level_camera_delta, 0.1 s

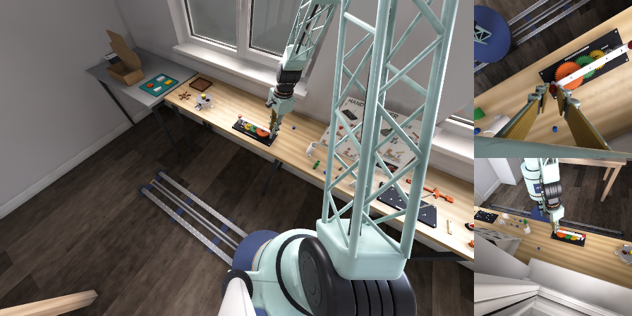R 218 704 659, 0 100 0, -32 0 95, 22. Base. Camera 804, 0 84 54, 100 0 0

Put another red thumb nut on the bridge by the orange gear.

R500501499500541500478 B500500500
